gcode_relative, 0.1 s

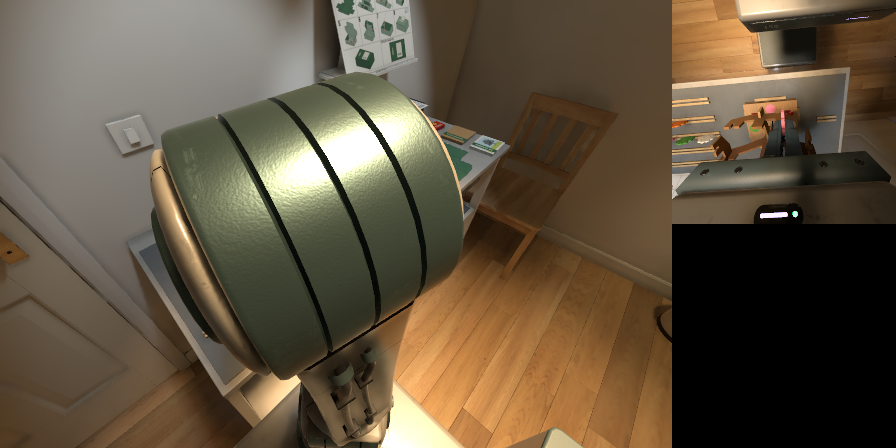R 343 -52 198, 0 0 -100, 0 100 0, 3. Base. Camera -18 93 684, 51 -50 -70, -70 -72 0

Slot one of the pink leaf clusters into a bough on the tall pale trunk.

G91 G1 X-0.3 Y-0.3 Z-1.9 A0.0 B0.0 C0.0 S0.0
